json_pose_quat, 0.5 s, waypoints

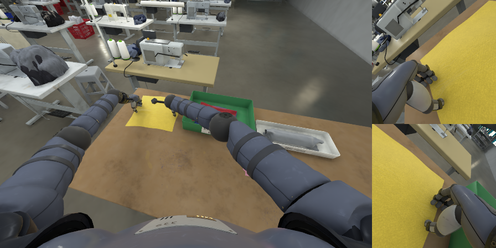R 697 67 15, 3 0 -100, 99 -16 3, 38, tips 16 22 124, 21 74 125, 4 75 125, -13 73 122, -27 75 109. L 738 328 16, 3 -1 -100, -98 21 -3, 44, tips 14 -17 125, 21 -75 125, 4 -75 125, -13 -73 122, -28 -75 109. Base. Head 0 52. Camera 123 -1 621, 62 0 -79, 0 -100 0
{"right": {"position": [0.697, 0.067, 0.015], "rotation": [0.011, 0.761, 0.649, 0.013], "gripper": 0.038, "thumb": [0.016, 0.022, 0.124], "index": [0.021, 0.074, 0.125], "middle": [0.004, 0.075, 0.125], "ring": [-0.013, 0.073, 0.122], "little": [-0.027, 0.075, 0.109]}, "left": {"position": [0.738, 0.328, 0.016], "rotation": [0.010, -0.628, 0.778, -0.014], "gripper": 0.044, "thumb": [0.014, -0.017, 0.125], "index": [0.021, -0.075, 0.125], "middle": [0.004, -0.075, 0.125], "ring": [-0.013, -0.073, 0.122], "little": [-0.028, -0.075, 0.109]}, "base": [0.000, 0.000, 0.000], "head": [-0.002, 0.909]}

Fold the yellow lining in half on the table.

{"right": {"position": [0.698, 0.068, 0.009], "rotation": [0.012, 0.761, 0.649, 0.012], "gripper": 0.030, "thumb": [0.015, 0.025, 0.123], "index": [0.021, 0.072, 0.125], "middle": [0.004, 0.074, 0.125], "ring": [-0.013, 0.069, 0.122], "little": [-0.027, 0.071, 0.109]}, "left": {"position": [0.737, 0.330, 0.009], "rotation": [0.009, -0.628, 0.778, -0.013], "gripper": 0.013, "thumb": [0.016, -0.038, 0.121], "index": [0.021, -0.065, 0.123], "middle": [0.004, -0.068, 0.124], "ring": [-0.013, -0.067, 0.122], "little": [-0.028, -0.069, 0.109]}, "base": [0.000, 0.000, 0.001]}
